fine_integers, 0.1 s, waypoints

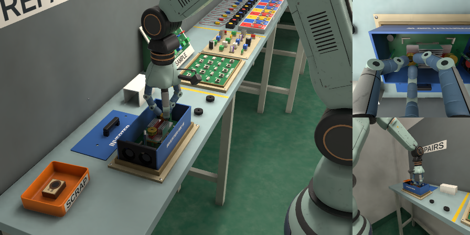R 408 -69 81, 0 0 -100, 50 87 0, 12, tips 0 -13 144, 15 3 145, -10 9 145. Base. Camera 48 700 613, 33 -77 -54, -92 -39 0
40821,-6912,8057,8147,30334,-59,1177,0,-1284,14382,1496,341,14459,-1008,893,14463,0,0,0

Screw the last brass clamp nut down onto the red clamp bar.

40620,-6874,8758,8216,30288,-45,1307,0,-1934,14581,1645,792,14509,-1610,894,14514,4,-16,-1
